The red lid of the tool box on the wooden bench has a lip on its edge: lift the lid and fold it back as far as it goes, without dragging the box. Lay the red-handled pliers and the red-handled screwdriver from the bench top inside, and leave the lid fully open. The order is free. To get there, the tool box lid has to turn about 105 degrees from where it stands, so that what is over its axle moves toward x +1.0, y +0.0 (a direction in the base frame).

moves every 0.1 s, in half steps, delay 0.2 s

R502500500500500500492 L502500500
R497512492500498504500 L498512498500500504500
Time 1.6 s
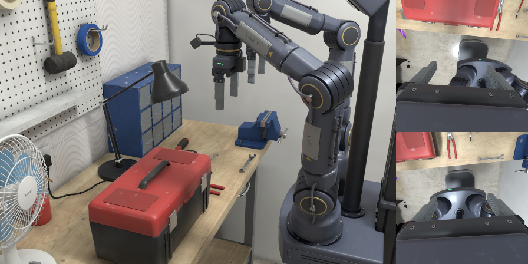C522 R545594589500600500537500593110e615563610 L518594530500600500537500593110e569568481

R486534481499498508479 L491532495503500508495
R475560466497496512500 L483558492505500514500
R466580455496494518465 L475582490508500519497
R461590447496492520500 L471592489510500521500
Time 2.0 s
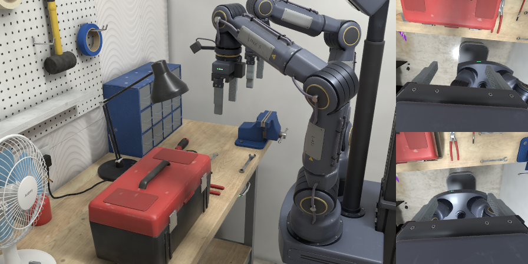C522 R541603584494600499535503594089e616563610 L515603529493600502537500593102e574568479

R459592446496492522480 L471594489510500521496
R457592446496492522500 L469596487508500523500
R459590448496492522486 L469594489508500523497
R459594448494492523500 L469596489510500523500
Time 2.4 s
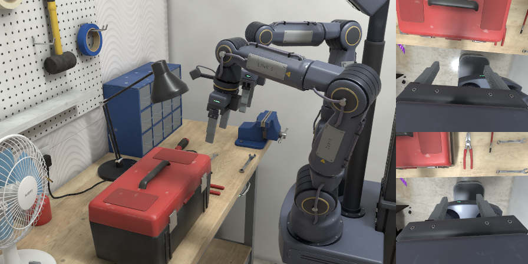C522 R531622573479598495528511595055e616563609 L508624526477597509537500593095e585569477

R459592448494492523486e482498459 L469594487510500523497
R457594446496492522500 L469594487508500523500
R457590446496492522487 L471590489508500521500
R457592446494490523500 L475582490508500519500
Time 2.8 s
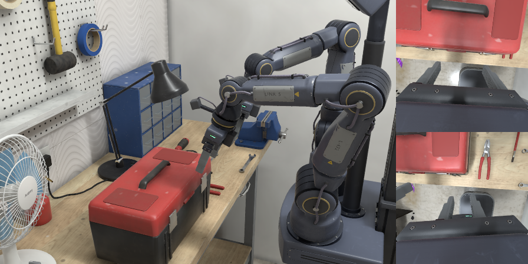C522 R524640563466594492522516596034e612563600 L502641524464592514537500593092e589569477

R459590448494492523487 L481560494505500516500
R459590448496492522500 L488534497503500510500
R459592446496492522493 L496516498502500504497
R463582453496492518500 L500502500500500502497
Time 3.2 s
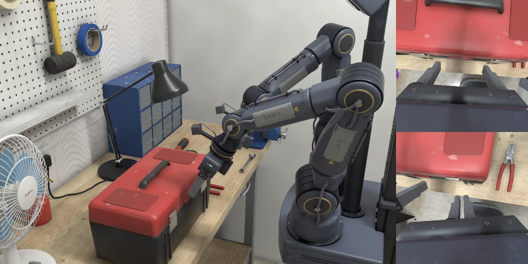C522 R513662550451586486512523597000e602565587 L498655522454587518537500593092e586569478

R473562464495494515500 L502498502
R484538477497496510500 L502498502500500500500
hold
hold
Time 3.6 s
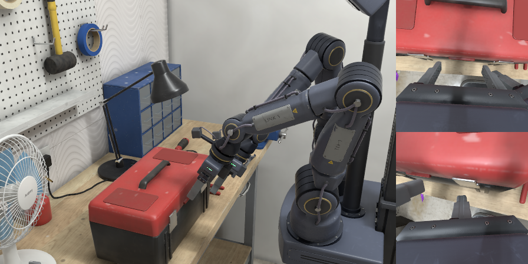C522 R508673544444581482506525597000e593570575 L498656522453587519537500593089e586569479

R502498502
hold
L502498502
hold
hold
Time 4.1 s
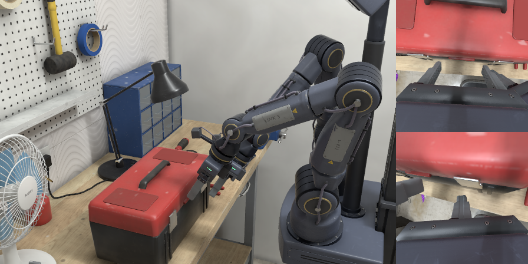C522 R508673543444581482506526597000e593571575 L498656522454587519537500593089e586569479

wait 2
R502498502 L504498502
hold
L504496504
hold
L502498502
hold
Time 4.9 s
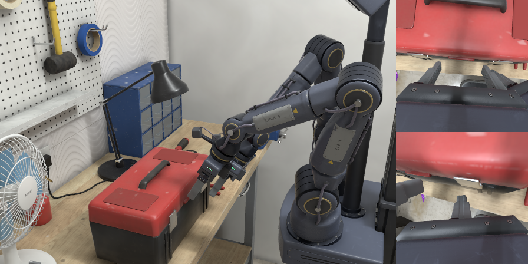C522 R508673543444581482506526597000e593571575 L498655522454587519537500593089e586569478

R495510494 L498510502
R484526483 L492526505500500500497
R471542473 L486538505
R465548467 L484540505
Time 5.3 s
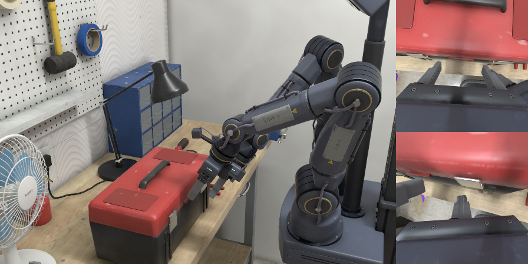C522 R506677541444581482506525597000e590572572 L497659523454587519537500593089e584568479

R467546469 L486530505
R471542473 L491516507500500500494
R482528482 L494504505
R495512490
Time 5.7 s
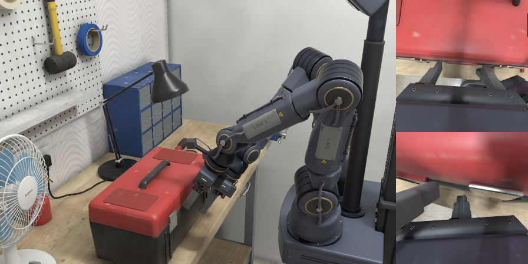C522 R499686535444581482506525597000e581580564 L494664524454587519537500593082e575568480

hold
L500498502500500502473
hold
hold
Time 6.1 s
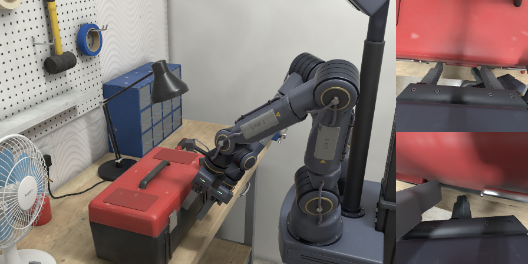C522 R498688534444581482506526597000e580581563 L493665524454587519537500593070e575568480

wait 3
R494498505
R487498507
R489500507 L502494504
R494502505 L502488504
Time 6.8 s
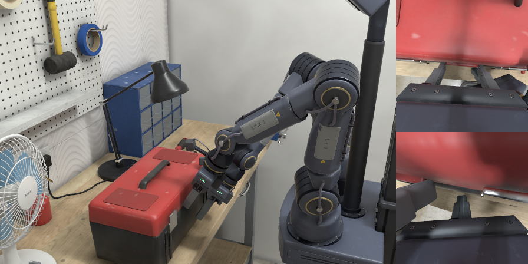C522 R497688534444581482506526597000e579582563 L493665524453587519537500593070e575568480

R496504502 L502484502
R496506502 L502478502
R496506502 L502478502
L504484502
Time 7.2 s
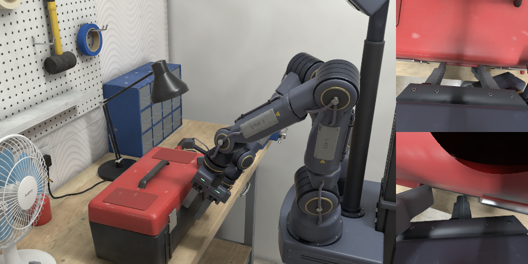C522 R496688535444581482506526596000e578582564 L493662524454587518537500593070e576568480

R496504504 L504490502
hold
hold
R514498503 L504484502
